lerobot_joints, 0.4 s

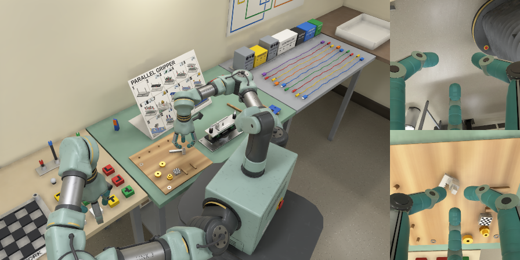R joints 91 50 -90 120 -125 110 82, 425 -230 74, 0 -1 -100, -67 74 0, 28, tips 0 -21 146, 19 11 146, -19 11 146. L joints 140 61 -108 116 -105 131 -83, 353 321 298, 0 0 -100, 0 -100 0, 50, tips 0 33 147, 29 -16 147, -29 -17 146. Torso joints 282. Base. Camera -174 647 1130, 39 -63 -67, -84 -55 3
{"right_j1.pos": 91.2, "right_j2.pos": 50.4, "right_j3.pos": -90.5, "right_j4.pos": 119.7, "right_j5.pos": -124.7, "right_j6.pos": 109.9, "right_j7.pos": 81.6, "right_grip.pos": 19, "right_thumb_x.pos": 0.0, "right_thumb_y.pos": -21.5, "right_thumb_z.pos": 146.1, "right_index_x.pos": 19.2, "right_index_y.pos": 11.0, "right_index_z.pos": 146.5, "right_middle_x.pos": -18.9, "right_middle_y.pos": 10.7, "right_middle_z.pos": 146.2, "left_j1.pos": 140.0, "left_j2.pos": 61.5, "left_j3.pos": -107.7, "left_j4.pos": 116.0, "left_j5.pos": -105.0, "left_j6.pos": 130.9, "left_j7.pos": -82.7, "left_grip.pos": 35, "left_thumb_x.pos": 0.0, "left_thumb_y.pos": 33.2, "left_thumb_z.pos": 146.8, "left_index_x.pos": 28.6, "left_index_y.pos": -16.3, "left_index_z.pos": 146.6, "left_middle_x.pos": -28.7, "left_middle_y.pos": -16.5, "left_middle_z.pos": 146.1, "t1.pos": 281.7, "forward.pos": 0.0, "left.pos": 0.0, "turn_left.pos": 0.0}

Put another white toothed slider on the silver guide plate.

{"right_j1.pos": 87.6, "right_j2.pos": 50.8, "right_j3.pos": -90.8, "right_j4.pos": 119.9, "right_j5.pos": -126.7, "right_j6.pos": 106.7, "right_j7.pos": 83.0, "right_grip.pos": 20, "right_thumb_x.pos": 0.0, "right_thumb_y.pos": -20.9, "right_thumb_z.pos": 146.1, "right_index_x.pos": 19.3, "right_index_y.pos": 11.1, "right_index_z.pos": 146.4, "right_middle_x.pos": -18.8, "right_middle_y.pos": 10.6, "right_middle_z.pos": 146.2, "left_j1.pos": 140.0, "left_j2.pos": 61.4, "left_j3.pos": -107.7, "left_j4.pos": 115.9, "left_j5.pos": -105.0, "left_j6.pos": 130.9, "left_j7.pos": -82.7, "left_grip.pos": 36, "left_thumb_x.pos": 0.0, "left_thumb_y.pos": 33.4, "left_thumb_z.pos": 146.9, "left_index_x.pos": 28.9, "left_index_y.pos": -16.4, "left_index_z.pos": 146.7, "left_middle_x.pos": -28.7, "left_middle_y.pos": -16.6, "left_middle_z.pos": 146.0, "t1.pos": 281.7, "forward.pos": 0.0, "left.pos": -0.1, "turn_left.pos": 0.0}
